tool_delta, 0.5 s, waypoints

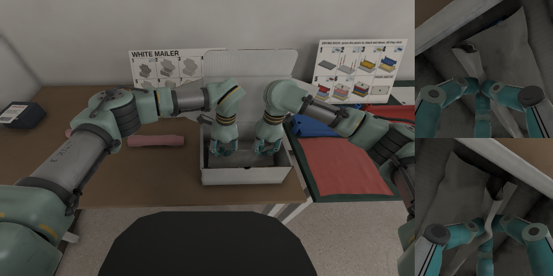R 199 542 391, 0 100 -7, 2 -7 -100, 5, tips 0 -5 145, 10 8 147, -10 8 147. L 54 541 387, -1 100 -8, -3 8 100, 5, tips 0 5 145, 10 -8 147, -11 -8 147. Base. Head 0 50. Camera 625, 0 77 64, 100 0 0

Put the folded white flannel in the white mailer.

R500480509515500500495t500504498i500498499m500498499 L500520508484500500495t500496498i500502499m501502499 B500499500
